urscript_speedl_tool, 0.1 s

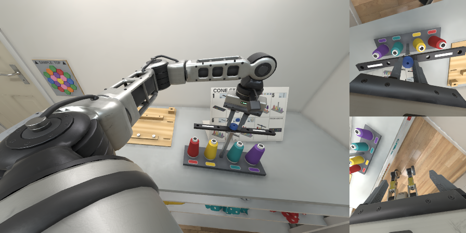R 353 160 15, 0 100 0, 65 0 -76, 110. L 226 295 328, 0 100 -1, -86 0 51, 27. Base. Head 49 38. Camera 524, 0 62 79, 100 0 0

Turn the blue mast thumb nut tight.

speedl(in_tool([0.000, 0.000, 0.000, 0.00, 0.00, 0.00]), a=5) # right
rq_move(0) # right
speedl(in_tool([-0.007, 0.006, 0.000, -0.01, 0.01, 2.06]), a=5) # left
rq_move(255) # left
set_base([0.000, 0.000, 0.00])
set_head([0.00, 0.00])
